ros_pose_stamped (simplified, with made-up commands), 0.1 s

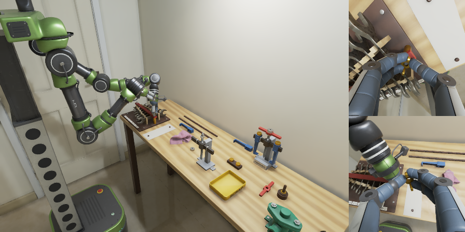R 537 -174 1112, 75 16 -64, 21 -98 0, 3, tips 0 -10 144, 12 8 145, -12 13 145. L 589 -96 944, 0 6 -100, -65 -76 -5, 3, tips 0 12 144, 12 -6 145, -12 -11 146. Base. Camera -75 -1245 1679, 51 70 -50, 80 -60 -2
right_pose: {position: {x: 0.5365, y: -0.1736, z: 1.1116}, orientation: {x: -0.902, y: -0.094, z: -0.420, w: 0.044}}
right_gripper: {position: 0.0029}
right_thumb: {thumb_x: 0.0000, thumb_y: -0.0098, thumb_z: 0.1445}
right_index: {index_x: 0.0115, index_y: 0.0076, index_z: 0.1453}
right_middle: {middle_x: -0.0115, middle_y: 0.0130, middle_z: 0.1451}
left_pose: {position: {x: 0.5892, y: -0.0959, z: 0.9439}, orientation: {x: -0.937, y: 0.347, z: 0.010, w: 0.030}}
left_gripper: {position: 0.0029}
left_thumb: {thumb_x: 0.0000, thumb_y: 0.0118, thumb_z: 0.1444}
left_index: {index_x: 0.0115, index_y: -0.0056, index_z: 0.1450}
left_middle: {middle_x: -0.0115, middle_y: -0.0107, middle_z: 0.1456}
base: {forward: 0.0000, left: 0.0000, turn_left: 0.000}

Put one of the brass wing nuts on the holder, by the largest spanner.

right_pose: {position: {x: 0.5367, y: -0.1736, z: 1.1116}, orientation: {x: -0.902, y: -0.094, z: -0.420, w: 0.044}}
right_gripper: {position: 0.0000}
right_thumb: {thumb_x: 0.0000, thumb_y: 0.0162, thumb_z: 0.1295}
right_index: {index_x: 0.0115, index_y: -0.0135, index_z: 0.1337}
right_middle: {middle_x: -0.0115, middle_y: -0.0152, middle_z: 0.1288}
left_pose: {position: {x: 0.5889, y: -0.0952, z: 0.9420}, orientation: {x: -0.937, y: 0.348, z: 0.011, w: 0.031}}
left_gripper: {position: 0.0067}
left_thumb: {thumb_x: 0.0000, thumb_y: 0.0144, thumb_z: 0.1446}
left_index: {index_x: 0.0115, index_y: -0.0080, index_z: 0.1452}
left_middle: {middle_x: -0.0115, middle_y: -0.0131, middle_z: 0.1458}
base: {forward: 0.0001, left: -0.0002, turn_left: 0.000}
